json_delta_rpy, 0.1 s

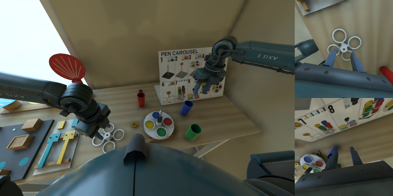R 444 -299 135, 1 0 -100, 1 -100 0, 38. L 305 160 73, 1 0 -100, 92 -40 1, 44. Base. Head -5 47. Camera 109 -7 471, 68 -6 -73, -9 -100 0

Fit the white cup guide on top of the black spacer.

{"left": {"position": {"x": 0.0, "y": -0.9, "z": -9.0}}}
